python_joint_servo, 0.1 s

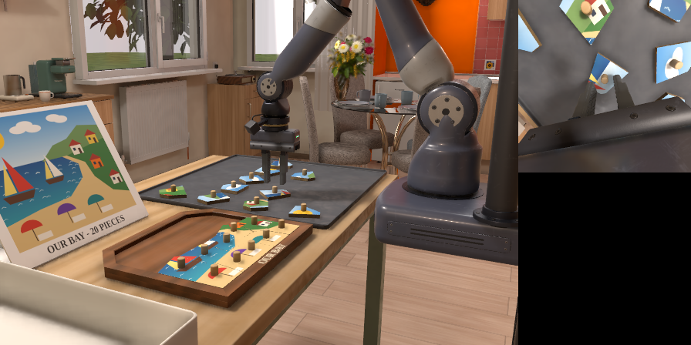R joints -2 37 103 0 40 88, 445 13 49, -1 0 -100, 100 7 -1, 30. Torso joints 505. Base. Camera -79 1138 376, 44 -87 -24, -89 -45 0
arm.servo_j([-0.033, 0.641, 1.803, -0.001, 0.704, 1.532])
arm.gripper.move(0.030)
torso.move(0.505)
base.move(0.000, 0.000, 0.000)

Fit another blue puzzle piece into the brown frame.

arm.servo_j([-0.033, 0.649, 1.805, -0.001, 0.694, 1.533])
